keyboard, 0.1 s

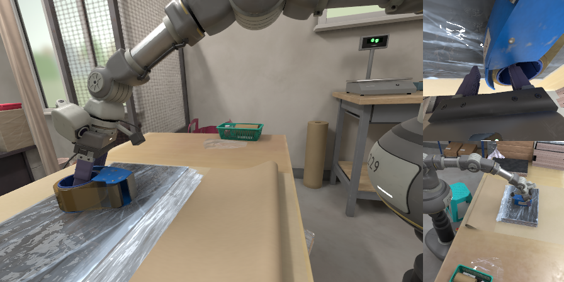R -302 201 426, -38 92 -10, 12 -6 -99, 60. Camera 285, -2 28 96, 100 6 0

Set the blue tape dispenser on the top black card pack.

> d6 r13 w2
